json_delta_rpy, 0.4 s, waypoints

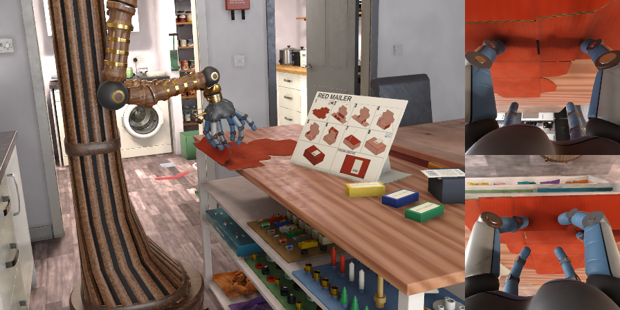R 419 -106 64, 20 1 -98, 64 75 14, 87, tips 0 -52 178, 57 -2 179, 0 55 179, -54 0 179. L 503 83 56, 47 3 -88, -67 66 -33, 190, tips 0 105 178, 103 -1 179, 0 -105 179, -105 0 179. Base. Camera -42 -2086 512, 23 94 -24, 97 -25 -5

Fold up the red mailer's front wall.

{"right": {"position": {"x": 10.4, "y": 0.3, "z": 23.6}, "rotation": {"roll": -0.3, "pitch": 5.2, "yaw": -0.2}, "grip": 0.46, "thumb": {"thumb_x": 0.0, "thumb_y": -2.5, "thumb_z": 0.5}, "index": {"index_x": -6.6, "index_y": 5.5, "index_z": -0.8}, "middle": {"middle_x": 0.0, "middle_y": 0.6, "middle_z": -0.2}, "ring": {"ring_x": -0.8, "ring_y": 0.0, "ring_z": 0.0}}, "left": {"position": {"x": -2.3, "y": 1.0, "z": -10.8}, "rotation": {"roll": 0.2, "pitch": -2.0, "yaw": -0.3}, "grip": 0.98, "thumb": {"thumb_x": 0.0, "thumb_y": 1.9, "thumb_z": -0.3}, "index": {"index_x": 8.0, "index_y": 7.9, "index_z": -3.0}, "middle": {"middle_x": 0.0, "middle_y": 0.4, "middle_z": -0.2}, "ring": {"ring_x": 0.4, "ring_y": 0.0, "ring_z": -0.1}}, "base": {"forward": -0.1, "left": 0.0, "turn_left": 0.0}}
